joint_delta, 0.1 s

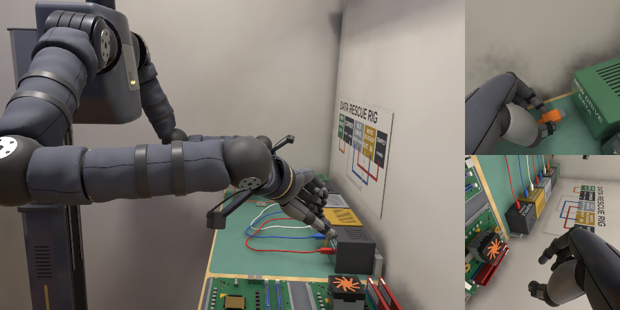R joints -5 56 6 99 97 -48 -114, 535 -402 211, 77 -7 -63, 9 100 0, 16, tips 15 25 125, 15 69 126, 7 43 74, -10 40 66, -22 39 60. L joints 20 14 -12 76 -23 -72 108, 618 358 53, 46 -5 -89, -9 -100 1, 5, tips 17 -32 124, 16 -58 126, 7 -45 62, -10 -43 55, -22 -42 51. Torso joints 819. Base. Camera 341 -974 466, 5 97 -22, 100 -4 2

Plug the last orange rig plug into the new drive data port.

R498500502501501500500501t500500500i500500500m500500499r500501499l500500500 L533485492434486530515495t503469487i506530484m500500500r500501500l501500500 B500500500
